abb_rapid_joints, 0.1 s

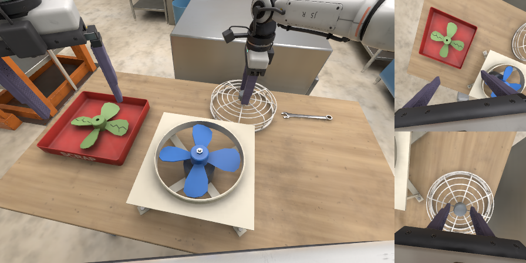R joints 97 22 -110 56 -75 79 -48, 606 -198 74, 0 0 -100, 98 -18 0, 61. L joints 107 47 -84 106 106 -103 -103, 421 206 237, 0 0 -100, 26 -97 0, 128. Torso joints 330. Base. Head -4 53. Camera 144 -5 490, 60 -4 -80, -7 -100 0
T_ROB_R: MoveAbsJ [96.8,21.8,-109.7,56.1,-74.9,79.3,-48.0], vmax, fine, tool0;
T_ROB_R: g_MoveTo 61.5;
T_ROB_L: MoveAbsJ [106.5,46.9,-84.4,106.4,106.0,-103.3,-102.9], vmax, fine, tool0;
T_ROB_L: g_MoveTo 127.6;
Set_torso [329.7];
Set_base [0.0,0.0,0.0];
Set_head [-3.9,53.1];

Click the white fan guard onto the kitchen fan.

T_ROB_R: MoveAbsJ [96.7,21.8,-109.8,56.2,-75.0,79.1,-47.9], vmax, fine, tool0;
T_ROB_R: g_MoveTo 23.5;
Set_base [-0.1,0.0,0.0];
Set_head [-3.8,53.1];
